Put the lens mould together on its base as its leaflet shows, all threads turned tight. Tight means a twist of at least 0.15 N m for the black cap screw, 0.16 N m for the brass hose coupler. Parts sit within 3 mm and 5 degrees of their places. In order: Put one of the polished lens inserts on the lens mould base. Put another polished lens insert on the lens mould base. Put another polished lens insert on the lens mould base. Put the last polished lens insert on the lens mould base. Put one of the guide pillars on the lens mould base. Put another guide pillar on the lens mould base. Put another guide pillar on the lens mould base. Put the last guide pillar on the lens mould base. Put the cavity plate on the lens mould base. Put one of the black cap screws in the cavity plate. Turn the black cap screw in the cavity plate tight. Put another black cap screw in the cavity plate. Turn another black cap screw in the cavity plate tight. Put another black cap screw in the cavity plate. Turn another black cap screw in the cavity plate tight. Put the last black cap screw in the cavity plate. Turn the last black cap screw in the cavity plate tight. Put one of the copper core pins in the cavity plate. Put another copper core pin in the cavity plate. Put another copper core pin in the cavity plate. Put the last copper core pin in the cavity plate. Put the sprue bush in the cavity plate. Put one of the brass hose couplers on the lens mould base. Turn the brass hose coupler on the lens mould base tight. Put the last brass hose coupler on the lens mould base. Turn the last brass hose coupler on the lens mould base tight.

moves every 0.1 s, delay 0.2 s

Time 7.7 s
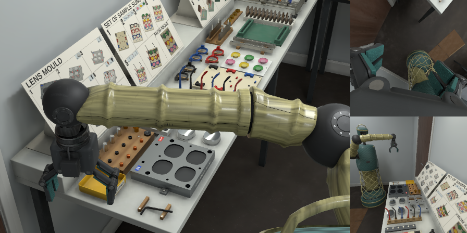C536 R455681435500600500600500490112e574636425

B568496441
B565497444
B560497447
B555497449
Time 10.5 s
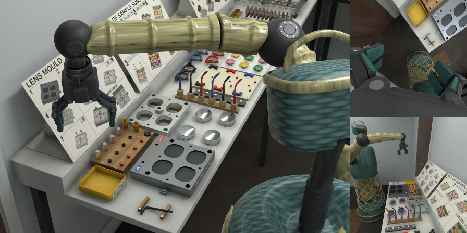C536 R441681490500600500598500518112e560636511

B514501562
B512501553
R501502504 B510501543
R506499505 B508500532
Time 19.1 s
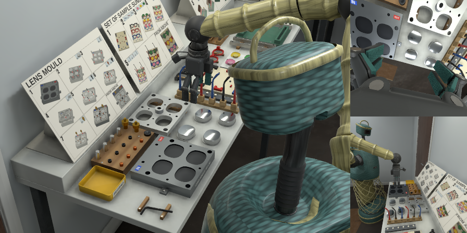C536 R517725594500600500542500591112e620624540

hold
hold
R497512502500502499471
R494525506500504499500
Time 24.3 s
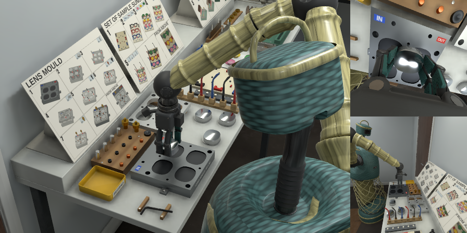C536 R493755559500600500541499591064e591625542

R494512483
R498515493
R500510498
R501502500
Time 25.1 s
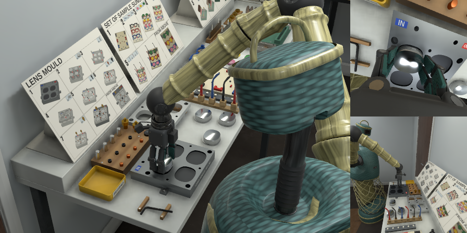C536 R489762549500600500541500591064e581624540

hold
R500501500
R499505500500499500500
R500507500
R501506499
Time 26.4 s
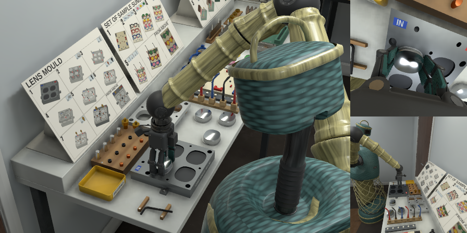C536 R488765549500600500541500591068e579625541

hold
hold
R504487502e508507506
R510475509e519503505
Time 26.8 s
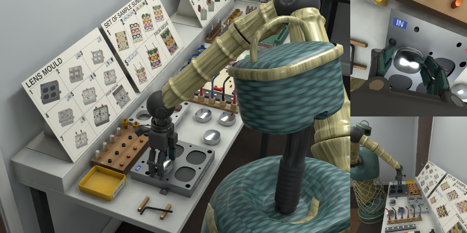C536 R488765549500600500541500591075e580625541

R523478522500499500500e529506508
R534491533500499500507e534513512
R540498540e536518514
R540498541500499500500e535519513
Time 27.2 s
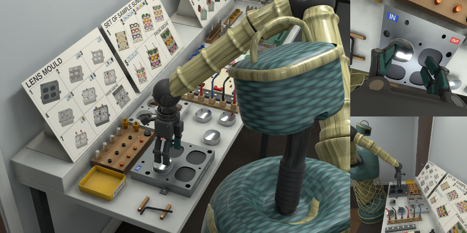C536 R495757556500600500540500592076e589624541

R540497540e533519512
R539497539501499499500e530519511
R539497539501499499500e527518509
R539498540e525519508
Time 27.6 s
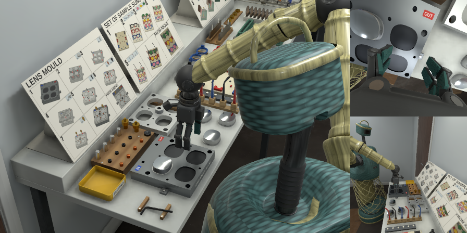C536 R512756574499600500539501592083e607628544

R537499537500499500500e521519508
R532501532e515519509
R521509521e503518510
R510516509501500499500e491516511
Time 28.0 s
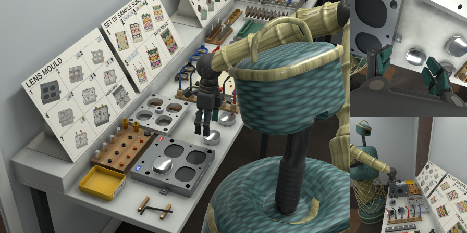C536 R528755591499600499537501593083e622633545

R502513502e487513510
hold
hold
hold
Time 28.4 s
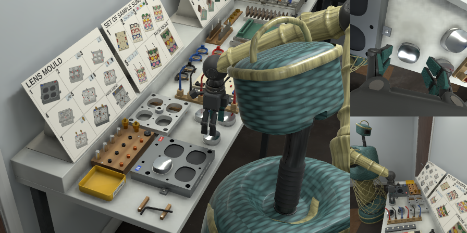C536 R532760595500600500537500593083e625637547

hold
hold
R500509499
R500519499
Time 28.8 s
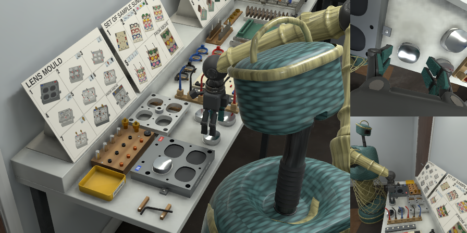C536 R532760595500600500537500593082e625637547

R500522499
R500520499
R500517498
R500514498e488516511
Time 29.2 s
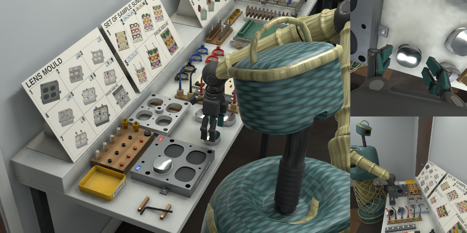C536 R532767595500600500537500593083e623639548

R500509498e491514509
R500503499e492511507
Re492509506
R500499499501500500460
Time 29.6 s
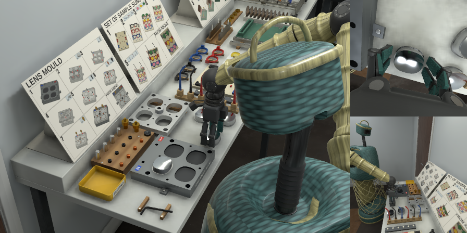C536 R532773595500600500537500593083e621642550

R500500499500500500460
R500500499500500500460
R500500498500500500460
R500500499500500500490
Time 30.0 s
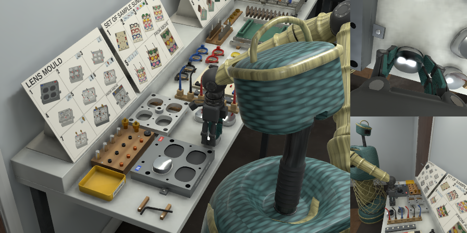C536 R532772595500600500537500593064e621642550

R500500499500500500490
R500500499500500500490
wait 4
R500484499500501500500
R500467497500503500500e501493496
R495457488501503500500e501487493
R490458477501503500500
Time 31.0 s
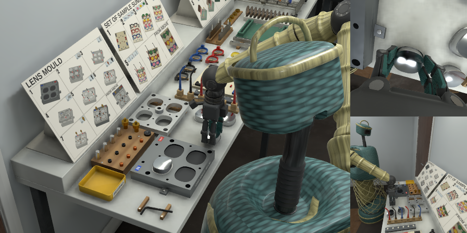C536 R532769595500600500538500592064e622641550

R484473464
R479489454
R477498448e472493500
R476498448e472494500
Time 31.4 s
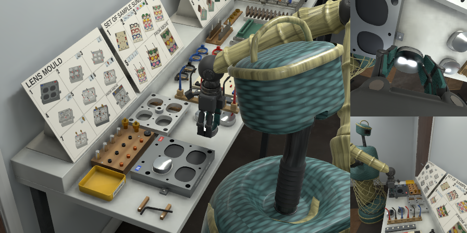C536 R527755584500600501541499591064e623631544

R477498448e470494500
R477498448
R477499449
R478499451
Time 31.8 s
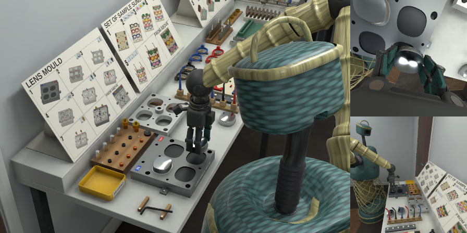C536 R517755562500600501542499591064e614624541

R482501459e470500501
R486505469
R493513483
R497516492
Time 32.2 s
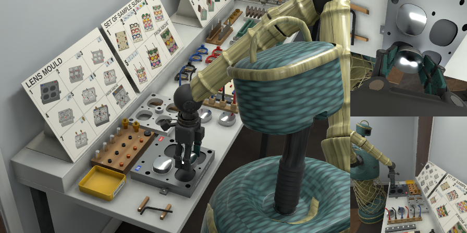C536 R508756543500600501541499591064e601617536

R500511497
hold
hold
R500498499500500500500
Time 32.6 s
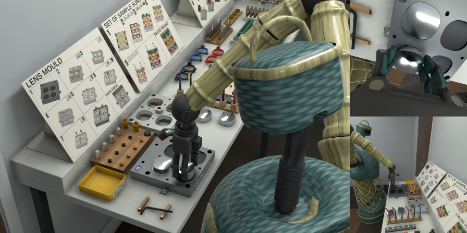C536 R507762540500600500542500591064e594618537

hold
hold
hold
R501501499500499500500
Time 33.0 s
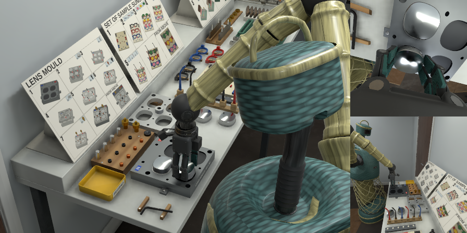C536 R507762540500600500542500591064e594618537

R501505499
R501507499
R500506499
hold
hold
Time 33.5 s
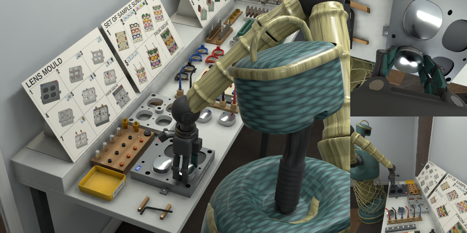C536 R507764541500600500541500591064e593620538

hold
hold
R500501499500500500511
hold
hold
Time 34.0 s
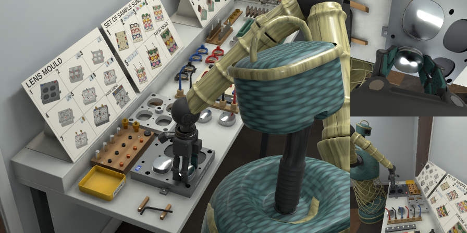C536 R507765541500600500541500591065e593620538

hold
R501501498
hold
hold
R500500499
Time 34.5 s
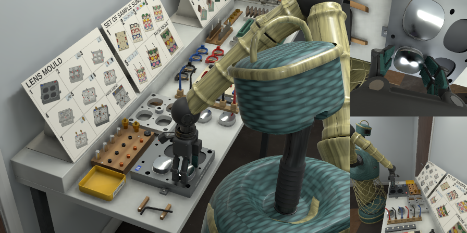C536 R507765540500600500541500591075e593620538

hold
R501493501e505509506
R503480504e515504503
R509477515e523505505
R517486531e527513511
R523496544500500500507e529520515
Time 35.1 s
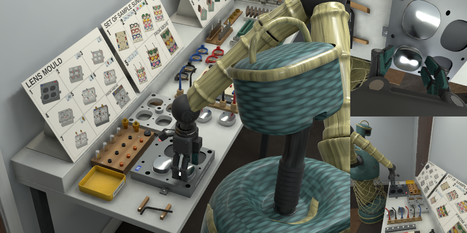C536 R507761542500600500541500591076e596619538

R525500548e527523515
R525499547e523522514
R524498545e520522513
R524498545e517521512
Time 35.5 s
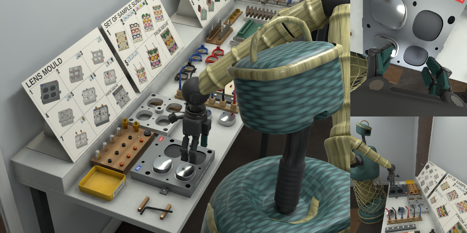C536 R516757558500600499541501591083e611623540

R524499546e514521511
R525498547e512521511
R524498546e509522512
R524498546e506522512
